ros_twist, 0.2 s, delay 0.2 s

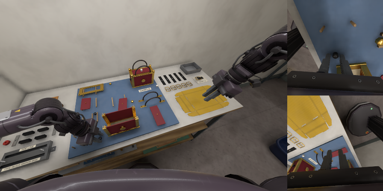R 433 -300 216, 3 34 -94, -100 9 0, 17. L 301 234 29, 1 -26 -97, 100 5 0, 25. Base. Head 0 50. Camera 131 0 586, 64 0 -77, 0 -100 0

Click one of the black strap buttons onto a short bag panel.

right_twist: {linear: {x: 0.002, y: -0.001, z: -0.001}, angular: {x: 0.00, y: 0.00, z: 0.00}}
right_gripper: {position: 0.017}
left_twist: {linear: {x: 0.000, y: 0.003, z: -0.002}, angular: {x: 0.01, y: 0.01, z: 0.00}}
left_gripper: {position: 0.000}
cmd_vel: {linear: {x: 0.000, y: 0.000}, angular: {z: 0.00}}
head: {pan: 0.00, tilt: 0.00}
